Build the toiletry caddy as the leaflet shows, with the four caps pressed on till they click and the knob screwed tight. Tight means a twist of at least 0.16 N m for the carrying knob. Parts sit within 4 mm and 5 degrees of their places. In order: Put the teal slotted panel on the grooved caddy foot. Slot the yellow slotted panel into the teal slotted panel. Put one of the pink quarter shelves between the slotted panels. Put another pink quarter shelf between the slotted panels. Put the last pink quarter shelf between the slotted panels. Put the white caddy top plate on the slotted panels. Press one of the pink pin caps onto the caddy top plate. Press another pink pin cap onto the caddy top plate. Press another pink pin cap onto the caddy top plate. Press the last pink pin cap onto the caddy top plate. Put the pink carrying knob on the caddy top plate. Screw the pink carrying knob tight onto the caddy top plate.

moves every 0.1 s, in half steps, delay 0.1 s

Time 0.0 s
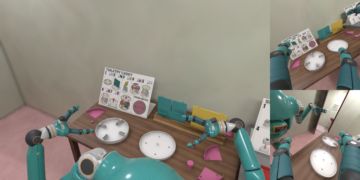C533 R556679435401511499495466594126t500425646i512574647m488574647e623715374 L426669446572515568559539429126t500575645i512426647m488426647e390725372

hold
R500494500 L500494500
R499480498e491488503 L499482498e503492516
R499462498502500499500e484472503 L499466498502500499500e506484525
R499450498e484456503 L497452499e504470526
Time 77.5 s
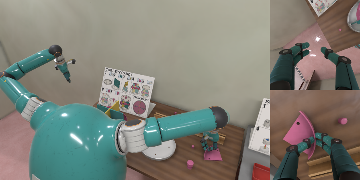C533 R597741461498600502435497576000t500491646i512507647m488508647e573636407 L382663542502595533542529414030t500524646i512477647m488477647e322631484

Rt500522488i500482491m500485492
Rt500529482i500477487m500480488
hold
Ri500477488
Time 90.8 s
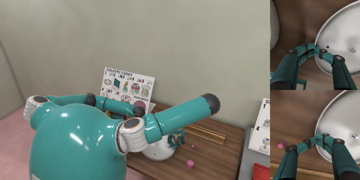C533 R550741467500600500402500518000t500495641i512508645m488509645e569629420 L497743476499600499598501481000t500507642i512492644m488493644e425675493

R499408503 L497410503
R496402501 L494404500
R495398504 L493400503
R493396503 L490398506e495458519
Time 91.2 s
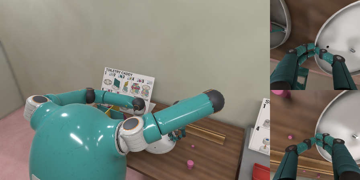C533 R550724467500600500402500518000t500495641i512509645m488510645e569619412 L497726476499600499598501481000t500507642i512493644m488494644e425666497

R486396503500502500500 L485398510500502500500
R481398505498504501500i500480490m500481491e492460473 L481402512500506500500e487438522
R475400507498506501500e489460483 L474402516500506500500e480418527
R467404508500508500500e488464490 L467406521500508500500e470408529
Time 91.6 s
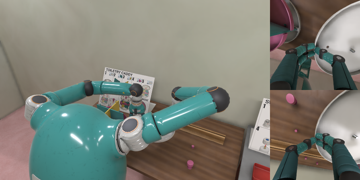C533 R547703468500600500402500520000t500495641i512509645m488510645e568611405 L494704478500600499598500479000t500507642i512493644m488494644e423655502

R455412511499508498500e486468503 L454416526498508501500e457420527
R443420518499508498500e481466518 L444422532498508501500e444424526
R426440524498508501500e475466540 L428442541500508500500e426444526
R413460529498508501500e468470557 L415464546501508502500
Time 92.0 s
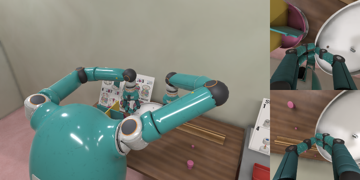C533 R538684470500600500403500525000t500495641i512509645m488510645e565603405 L485685483500600499597500474000t500507642i512493644m488494644e414637507

R408476533500508500500e464472563 L409480548499508503500
R406488534500508500500e458476570 L407490548498508501500
R403490533500508500500e451476572 L407492548500510500500
R403492531500508500500e446480572 L407492548501510502500
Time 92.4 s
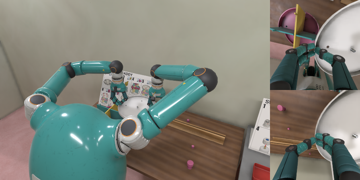C533 R518678477500600500405500531000t500495641i512508645m488510645e558597418 L467679493500600499595500468000t500507642i512493644m488494644e395634512

R401492532500508500500e443482569 L408494550499508503500
R401490534500508500500e438484567 L408494550500508500500
R401496534500508500500e435490566 L407500548500508500500
R403506533500508500500e431496565 L408504546501508502500
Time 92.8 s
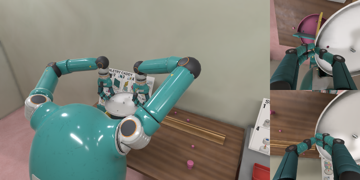C533 R498676484500600499407500537000t500495641i512508645m488510645e545593433 L447677504500600499592499462000t500507642i512493644m488494644e374633512

R412520532501506502500e431502561 L416520543499506503500
R425534527501506502500 L429534538500504500500
R453540516 L455538524500504500500
R479536506500502500500 L480534510
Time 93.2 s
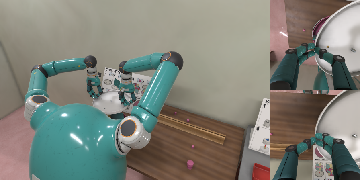C533 R479680491500600499409500541000t500495641i512508645m488510645e531594446 L429681513500600499591499458000t500507642i512493644m488494644e355635508

R496522500 L497520503
hold
hold
L500500500
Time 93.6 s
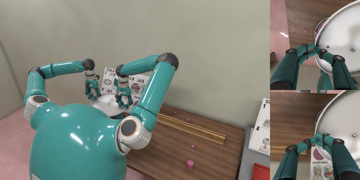C533 R476685492500600499409500542000t500495641i512508645m488510645e529596449 L427686515500600499590500457000t500507642i512493644m488494644e353637507

R500502500 L500502500
R499512498 L500512500
R497522499499500498500t500517490m500480490 L501524502499502498500
R497522499 L501524502
